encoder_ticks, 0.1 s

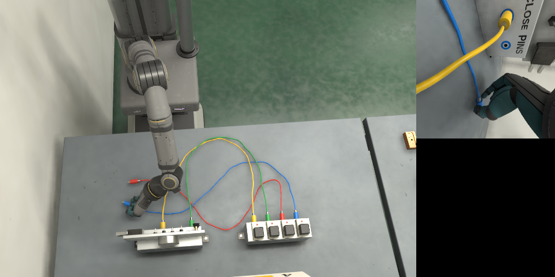R joints -17 44 -7 96 112 -53 -108, 528 -65 15, -29 -62 -73, 91 -42 0, 11, tips 13 22 104, 13 55 105, 6 37 62. Torso joints 541. Base. Camera 814 174 1282, -37 3 -93, 7 100 0
1854,2547,1971,3144,3323,1440,822,11,13,22,104,13,55,105,6,37,62,541,0,0,2048

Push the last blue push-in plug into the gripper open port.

1855,2552,1968,3150,3315,1448,833,5,13,26,104,13,51,105,5,37,62,541,0,0,2048
